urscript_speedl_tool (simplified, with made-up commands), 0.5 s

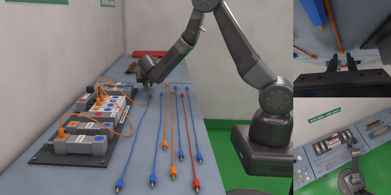R 3 369 1211, -1 64 77, -100 0 -1, 24. Base. Camera 1194, 0 34 94, 100 1 0

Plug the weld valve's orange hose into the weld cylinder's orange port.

speedl(in_tool([0.006, 0.001, 0.014, 0.00, 0.00, 0.00]), a=5)
rq_move(199)
set_base([0.000, 0.000, 0.000])
